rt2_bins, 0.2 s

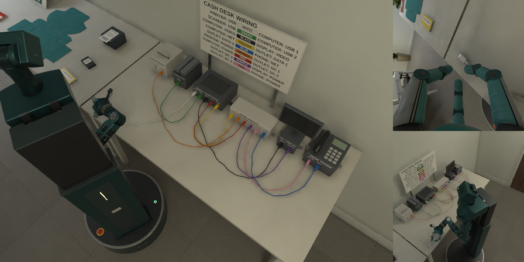R 340 -143 74, 71 20 -67, -64 -18 -74, 29, tips 0 -23 153, 20 11 153, -20 11 153. Base. Camera -752 -178 1292, 47 -25 -85, -50 -87 -3

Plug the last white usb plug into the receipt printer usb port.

0 155 129 111 128 128 128 204 128 128 128 128 128 128 128 128 128 128 128 128
